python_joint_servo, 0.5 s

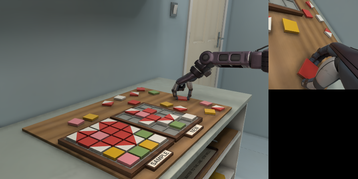R joints 83 47 -91 50 113 -52 -39, 637 -322 23, 1 0 -100, 84 54 1, 38, tips 12 13 105, 20 63 106, 6 63 106, -8 34 56, -18 33 50. Torso joints 570. Base. Camera 101 652 360, 62 -74 -27, -76 -65 4
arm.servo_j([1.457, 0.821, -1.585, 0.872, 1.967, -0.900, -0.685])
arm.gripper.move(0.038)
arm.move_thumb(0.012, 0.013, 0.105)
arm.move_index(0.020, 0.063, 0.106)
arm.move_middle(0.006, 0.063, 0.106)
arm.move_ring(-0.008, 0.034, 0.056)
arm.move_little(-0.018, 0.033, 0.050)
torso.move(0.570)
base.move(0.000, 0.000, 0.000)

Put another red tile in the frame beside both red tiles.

arm.servo_j([1.508, 0.830, -1.555, 0.928, 1.975, -0.986, -0.728])
arm.gripper.move(0.021)
arm.move_thumb(0.014, 0.027, 0.103)
arm.move_index(0.020, 0.056, 0.104)
arm.move_middle(0.005, 0.056, 0.104)
arm.move_ring(-0.008, 0.034, 0.051)
arm.move_little(-0.018, 0.033, 0.046)
torso.move(0.572)
